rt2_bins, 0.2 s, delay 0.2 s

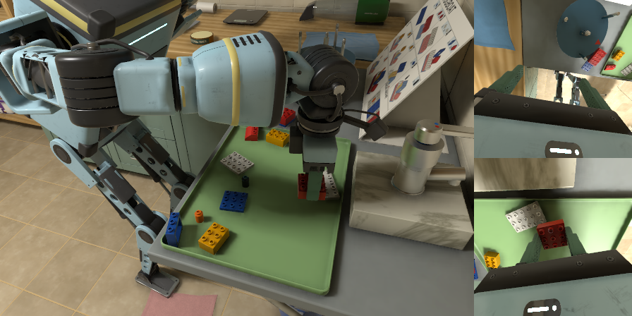R 649 -214 64, 0 0 -100, 29 -96 0, 46. L 483 294 300, 0 0 -100, 0 -100 0, 110. Camera 717 -649 475, -34 69 -63, 91 40 -5

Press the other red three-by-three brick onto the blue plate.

0 106 157 130 128 127 112 171 128 128 128 128 128 128 0
